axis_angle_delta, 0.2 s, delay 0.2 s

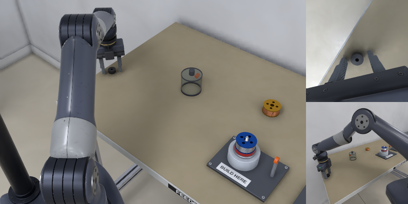R 350 553 17, 0 1 -100, 96 -28 0, 52. Base. Camera 49 -527 891, 29 66 -69, 90 -43 -4

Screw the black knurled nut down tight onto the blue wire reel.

position: 0.1 -0.1 0.0
base: 0.0 0.0 0.0
